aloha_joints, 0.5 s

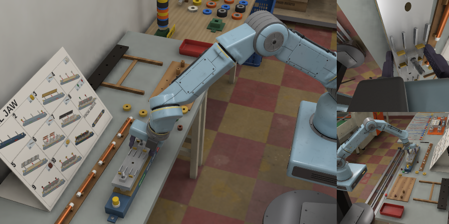R joints -35 48 5 80 -33 49 -51, 588 373 64, 26 0 -97, 97 0 26, 57. Torso joints 505. Base. Camera 238 1197 1003, 25 -71 -66, -94 -33 0
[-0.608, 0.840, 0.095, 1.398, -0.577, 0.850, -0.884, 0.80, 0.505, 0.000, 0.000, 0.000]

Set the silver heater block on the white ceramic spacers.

[-0.613, 0.848, 0.089, 1.411, -0.577, 0.815, -0.858, 0.65, 0.505, 0.000, 0.000, 0.000]
